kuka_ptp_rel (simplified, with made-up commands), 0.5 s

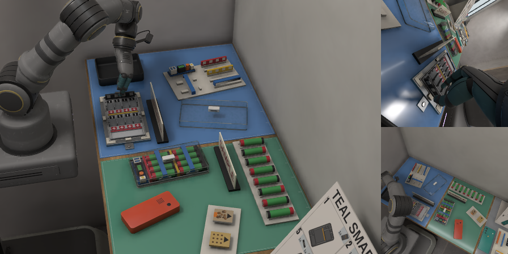R joints -163 -41 -114 111 -43 101 153, 317 119 40, -31 -1 -95, -1 -100 2, 12, tips 13 22 105, 12 57 106, 5 37 62. Torso joints 471. Base. Camera 228 -1201 1043, 16 74 -66, 98 -21 1

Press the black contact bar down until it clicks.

PTP_REL {A1 9.25, A2 13.51, A3 7.82, A4 13.86, A5 -2.21, A6 -12.87, A7 8.71}
GRIP(13.1)
